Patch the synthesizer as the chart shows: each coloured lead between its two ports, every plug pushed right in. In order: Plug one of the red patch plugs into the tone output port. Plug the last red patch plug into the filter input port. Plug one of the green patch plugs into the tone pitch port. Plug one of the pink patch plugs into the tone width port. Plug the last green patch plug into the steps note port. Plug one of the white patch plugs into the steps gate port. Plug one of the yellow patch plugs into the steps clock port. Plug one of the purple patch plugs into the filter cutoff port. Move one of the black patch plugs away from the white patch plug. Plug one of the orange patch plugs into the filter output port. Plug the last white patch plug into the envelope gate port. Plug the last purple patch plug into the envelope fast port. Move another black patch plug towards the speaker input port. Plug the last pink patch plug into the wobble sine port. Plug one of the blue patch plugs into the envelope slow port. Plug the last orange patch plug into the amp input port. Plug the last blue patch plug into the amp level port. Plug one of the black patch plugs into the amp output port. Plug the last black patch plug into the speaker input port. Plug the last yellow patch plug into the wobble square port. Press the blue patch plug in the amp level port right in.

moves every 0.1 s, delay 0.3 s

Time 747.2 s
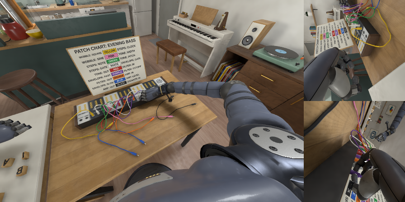C550 R477633375424537554442500418000t517536605i518557608m507545563r489544556l478542550e582577328 L350606298462570560415500447010t517471607i517435607m506457574r490460566l479460559e367562183

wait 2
R502505501t503512494i503487492
R500501500t501504498i501495498
R500500500500500500500t500499500i500501500
Rt500498500i500502500
R502500498t500496501i500503500
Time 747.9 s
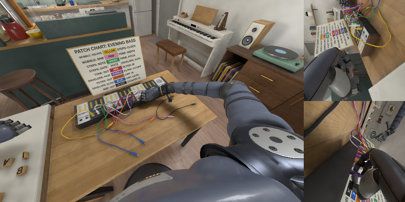C550 R477633375424537554442500418000t517536605i518557608m507545563r489544556l478542550e583577328 L350606298462570560415500447010t517471607i517435607m506457574r490460566l479460559e367562183

R506498495t500495501i500504500
R513495491499499500500t500495500i499507499m500499505r500498504l500498504 L500500499
R519493487498498498500t501498500i499504499m500498507r500499503l500499503
R523491487496494493500t500491501i498510500m500498507r500498506l501498505 L501500500
R524491490493490488500t498484505i497517504m500500506r500499503l501499502
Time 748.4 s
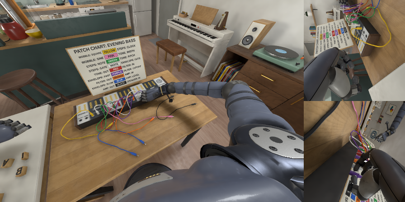C550 R479632373424538554442500418007t516531606i518561608m507545563r489543556l478542551e586575326 L350606298462570560415500447010t517471607i517435607m506457574r490460566l479460559e367562182

R523492495490486484500t497484511i498519514l500500502
R522494500488484480500t498485513m500501503r500500502l500500502
R523495503489483477500
R526496505490482476500t499495504i500503502r500500502
R528497506491482476500r500500502l501500502
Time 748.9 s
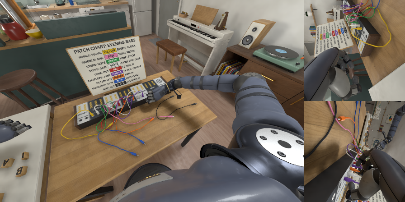C550 R492629367426558535457499410035t514514614i515584618m507543573r490541561l478540556e587562329 L350606298462570560415500447010t517471607i517435607m506457574r490460566l479460559e367562182

R528499507493482476500t501500500
R529500508495482476500t502499500r500500502
R529500509496482475500l500500501
R529501509498482475500r500499501
R528503508499481476500
